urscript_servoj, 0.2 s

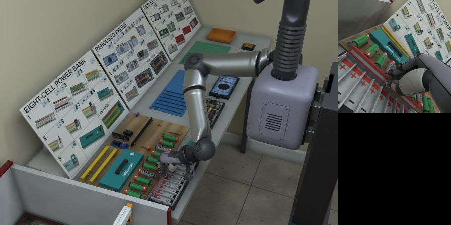R joints 83 0 58 115 28 95 -46, 366 111 40, 22 3 -98, 97 -6 22, 0, tips 13 35 104, 20 43 106, 6 45 105, -9 36 47. Torso joints 827. Base. Camera -64 1010 1065, 33 -72 -61, -92 -40 -1
servoj([1.4505, 0.0029, 1.0046, 2.0060, 0.4921, 1.6580, -0.8113])
rq_move(255)
set_thumb([0.013, 0.035, 0.104])
set_index([0.020, 0.043, 0.106])
set_middle([0.006, 0.045, 0.105])
set_ring([-0.009, 0.036, 0.047])
set_torso([0.827])
set_base([0.000, 0.000, 0.0000])

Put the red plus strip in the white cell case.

servoj([1.4336, -0.0124, 0.9837, 1.9825, 0.4721, 1.6619, -0.7967])
set_thumb([0.020, 0.073, 0.077])
set_index([0.013, 0.020, 0.092])
set_middle([0.004, 0.026, 0.092])
set_ring([-0.009, 0.036, 0.048])
set_base([0.000, 0.000, -0.0001])
